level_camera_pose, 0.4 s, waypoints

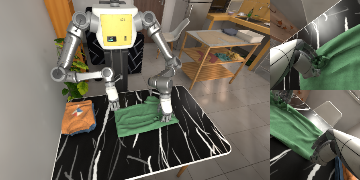R -104 676 572, 0 100 0, 31 0 -95, 22, tips 15 32 134, 25 70 135, 6 70 135, -12 70 131. L 195 680 507, -8 97 23, -32 -24 92, 46, tips 14 -20 134, 25 -83 136, 6 -82 135, -11 -82 131. Base. Camera 1461, 3 67 74, 100 -4 0
R474669393500600500531500405022t500500500i500500500m500500500r500500500 L549670377492597523468476592046t500500500i500500500m500500500r500500500 B500500500

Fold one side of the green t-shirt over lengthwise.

Rt500499500 L546668375486598513429481568045i500502500
